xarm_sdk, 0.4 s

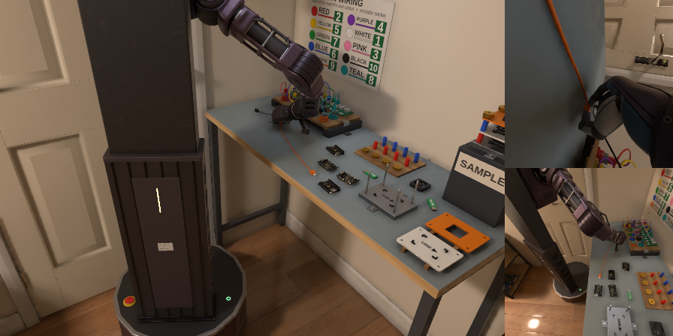R 290 -397 810, 76 -9 -64, 12 99 0, 3, tips 15 27 90, 15 48 92, 6 37 54, -8 34 49, -18 33 44. Base. Camera -1058 -228 1446, 85 -4 -53, -4 -100 1
arm.set_servo_cartesian([289.5, -397.1, 810.5, -179.7, 50.0, 173.6])
arm.set_gripper_position(30)
arm.move_thumb(14.6, 27.3, 90.2)
arm.move_index(15.2, 48.5, 92.1)
arm.move_middle(5.8, 37.0, 54.3)
arm.move_ring(-8.3, 34.1, 49.2)
arm.move_little(-17.9, 33.5, 43.9)
base.move(0.0, 0.0, 0.0)

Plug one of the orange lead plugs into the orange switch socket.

arm.set_servo_cartesian([315.9, -343.2, 826.7, -179.8, 50.1, 173.6])
arm.set_gripper_position(0)
arm.move_thumb(15.2, 34.2, 87.2)
arm.move_index(17.2, 40.5, 87.0)
arm.move_middle(5.8, 38.0, 51.9)
arm.move_ring(-8.3, 35.1, 47.7)
arm.move_little(-18.0, 34.7, 42.7)
base.move(0.1, 0.0, 0.0)
